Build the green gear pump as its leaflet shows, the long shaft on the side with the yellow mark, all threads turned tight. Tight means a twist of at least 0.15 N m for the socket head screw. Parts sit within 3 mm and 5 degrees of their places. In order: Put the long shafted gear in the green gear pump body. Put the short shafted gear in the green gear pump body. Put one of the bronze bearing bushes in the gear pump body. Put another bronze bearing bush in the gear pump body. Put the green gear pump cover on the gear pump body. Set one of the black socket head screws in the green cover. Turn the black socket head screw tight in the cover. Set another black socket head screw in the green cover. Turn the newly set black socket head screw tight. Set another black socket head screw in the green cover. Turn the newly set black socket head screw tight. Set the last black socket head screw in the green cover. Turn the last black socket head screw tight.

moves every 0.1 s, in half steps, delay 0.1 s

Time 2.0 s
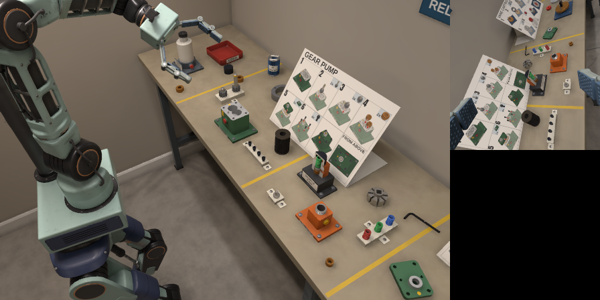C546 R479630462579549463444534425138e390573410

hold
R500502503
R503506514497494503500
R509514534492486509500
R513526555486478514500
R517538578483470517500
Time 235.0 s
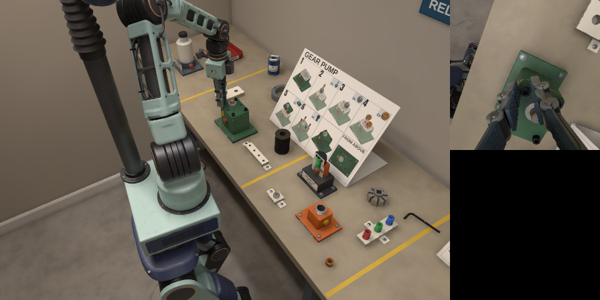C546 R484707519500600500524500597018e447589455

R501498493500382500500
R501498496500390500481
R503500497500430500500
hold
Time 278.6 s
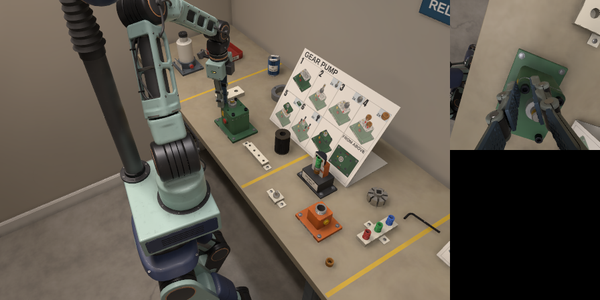C546 R485707519500600500533500594019e446590456

R499500499500420500500
R500500500500420500500
R501500499500424500481
R501500499500452500500
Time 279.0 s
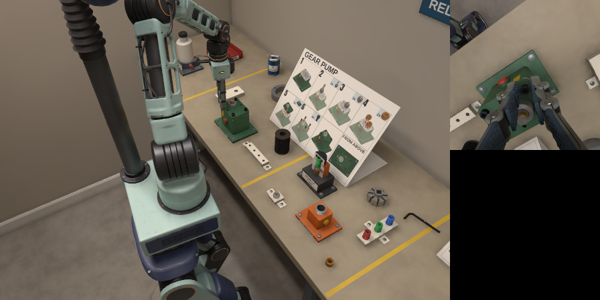C546 R485707519500600500467500595018e452587454

hold
hold
hold
hold
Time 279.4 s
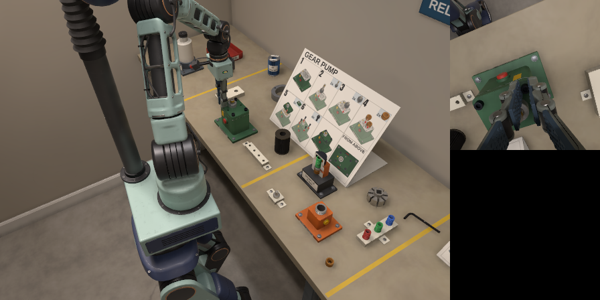C546 R485707519500600500460500592012e453587454

R500500500500508500500
R499500501500542500500e482506507
R499500501500582500500
R499502501500598500500
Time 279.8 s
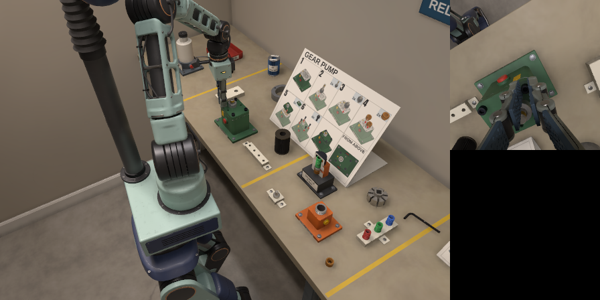C546 R485707519500600500491500600011e450588455

R500502503500602500500
R501502501500602500500
R501502501500598500500e468516513
R501504501500562500500
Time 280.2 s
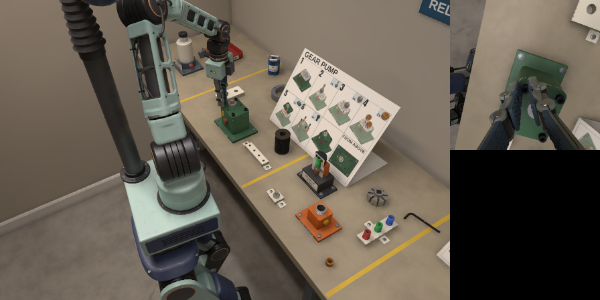C546 R485707519500600500561500579012e444591457

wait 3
R500502500
R500500500500500500510
R500500500500500500506
hold
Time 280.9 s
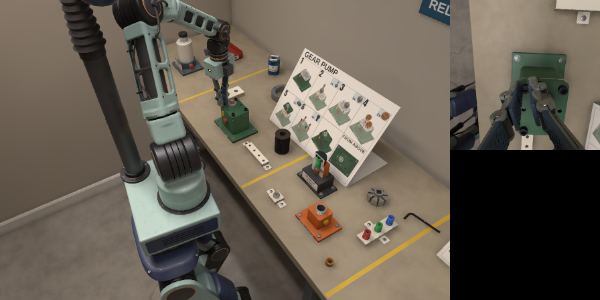C546 R485707519500600500568500573011e443591457

hold
hold
hold
R500500500500492500500
R500500500500456500500
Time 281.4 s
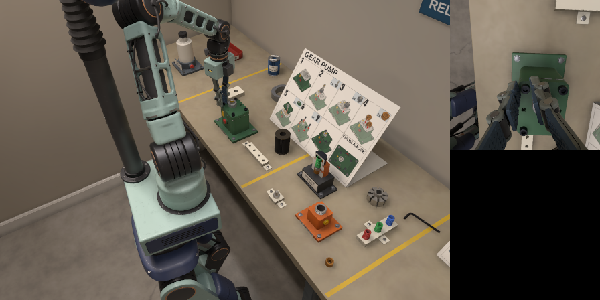C546 R485707519500600500568500574018e443591457

R500500497500420500500
R500500497500404500500
R500500497500400500500
R501500499500400500500
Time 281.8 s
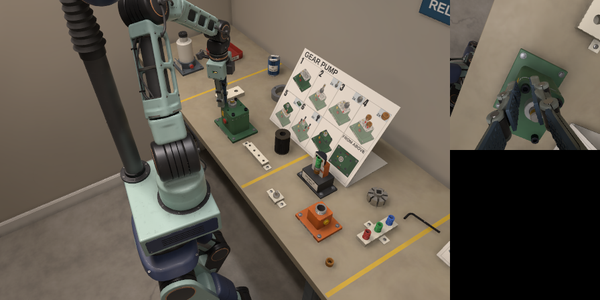C546 R485707519500600500523500597018e447589455

R501502499500406500482e521494493
R500502500500440500500
R499500499
hold
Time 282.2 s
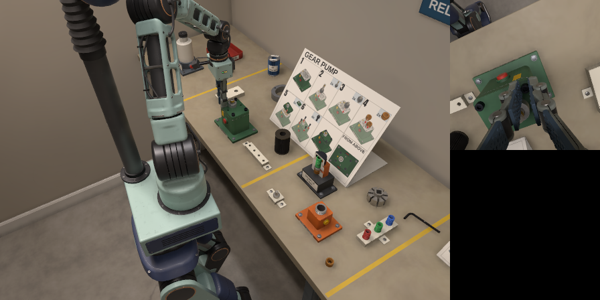C546 R485707519500600500461500592013e452588454

hold
hold
R500500500500508500500
R499500501500546500500
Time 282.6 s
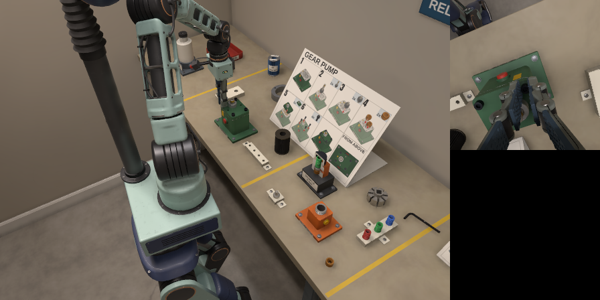C546 R485707519500600500461500592012e452588454

R499502501500590500500
R499502501500610500500
R500502503500604500500e468512513
R501502501500564500500
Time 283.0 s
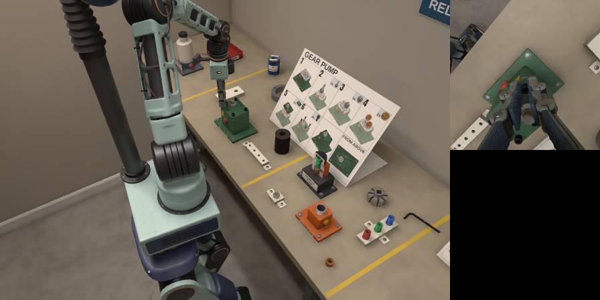C546 R485707519500600500514500599011e448589455

R500504500500524500500
R500504500500506500500
hold
R500504500500508500500
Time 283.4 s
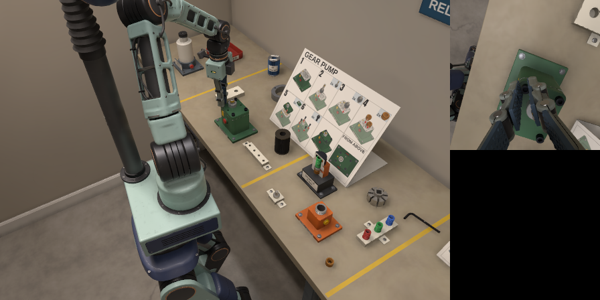C546 R485707519500600500541500591011e446590456

R501504501500542500500
R501504501500572500500
R501504501500552500500
R500504500500518500500
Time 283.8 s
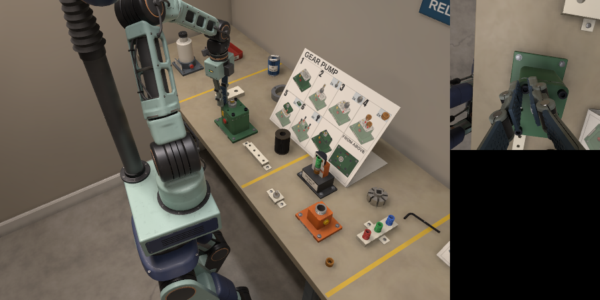C546 R485707519500600500566500575012e443591457

hold
R501504499
hold
R501502499
R501500499500500500510
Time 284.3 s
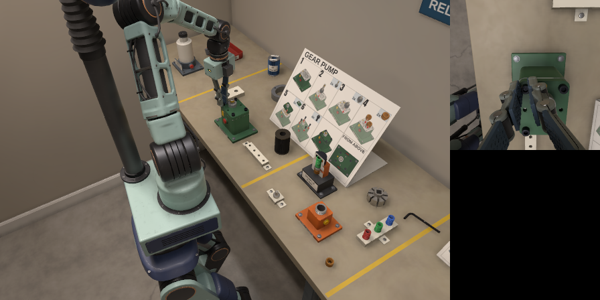C546 R485707519500600500572500570011e443591457

R501500499500500500508
hold
hold
hold
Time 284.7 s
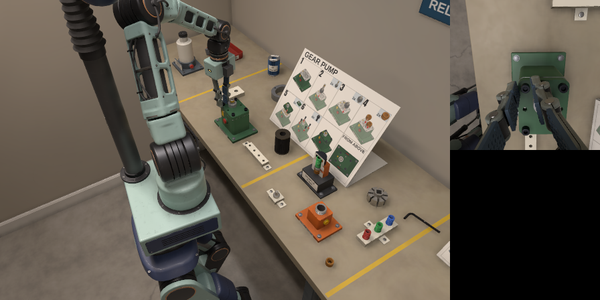C546 R485707519500600500572500570020e443591457

hold
R500490500
R500476500
R500462500
R499456501
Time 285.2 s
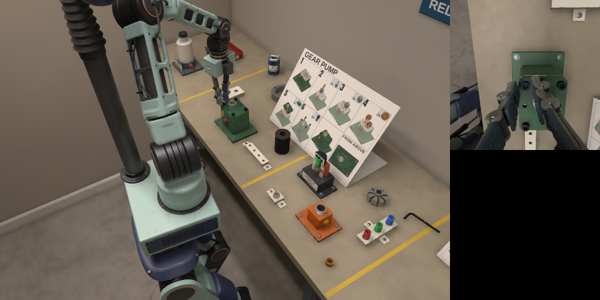C546 R485702519500600500572500570020e443589455

R500470500e514488483
Re531488485
Re539486488
Re541486490
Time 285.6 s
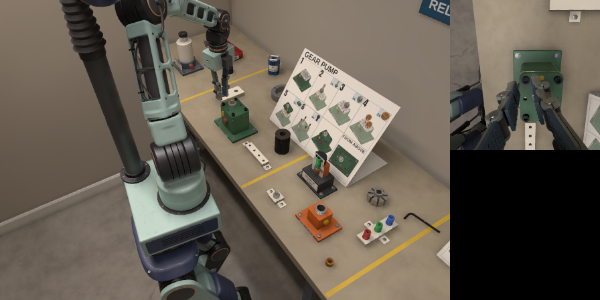C546 R485699519500600500572500570020e446587452

R499500501e539490488
Re538492490
Re535492490
Re535494490
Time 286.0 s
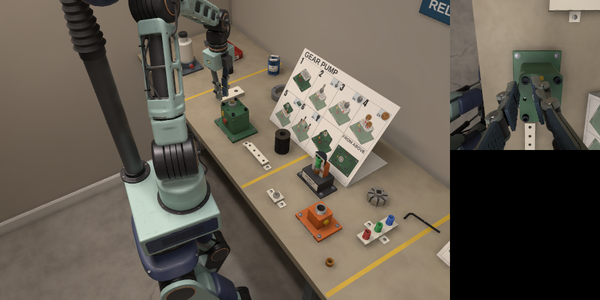C546 R485699520500600500572500570020e455585449

Re535496490
Re535496490
R499488499503504503540
R499466499509510508540e518484467
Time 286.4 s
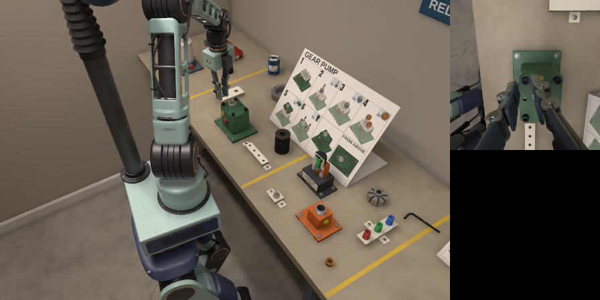C546 R485698519500600501572500569020e462584447

R500442497514518514540
R506422491521524518540
R508414480526528519540
R517414463529530519539
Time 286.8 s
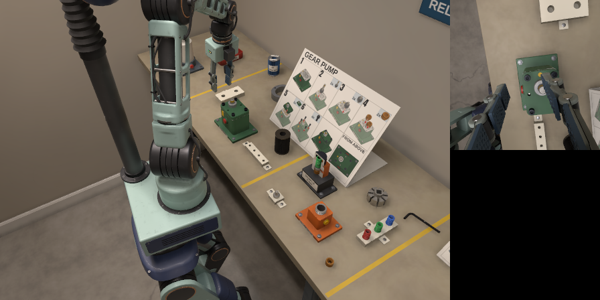C546 R486682517489598518583500555065e465577430

R523434447528530517500
R532464433530530515500
R533490429527526512500
R528504440521520510500
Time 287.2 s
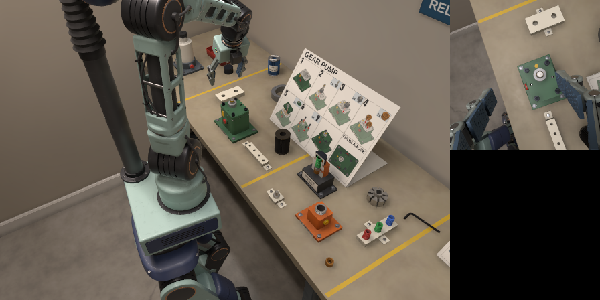C546 R492673503485589542593499536090e461573406

R519512457514516505500
R511514474509510503500
R506510489504506501500
R503506497
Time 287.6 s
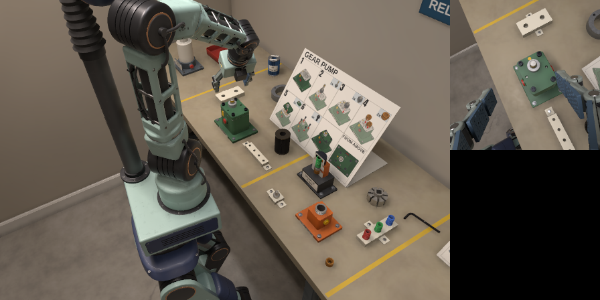C546 R495675497486585551596499528090e459573400

hold
hold
hold
hold
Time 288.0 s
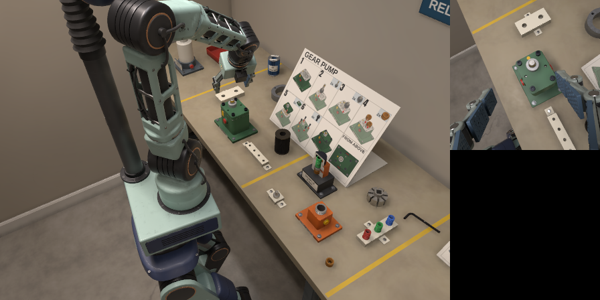C546 R495675497486585551596499527090e459573400

hold
hold
hold
hold
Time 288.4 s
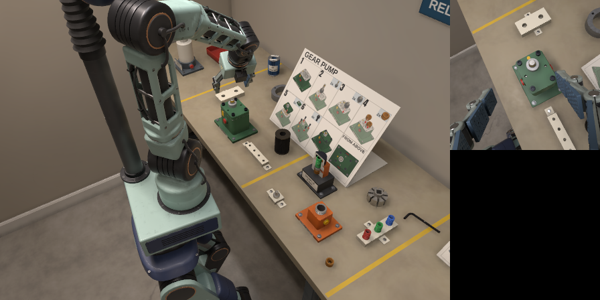C546 R495675497486585551596499527090e459573400

done
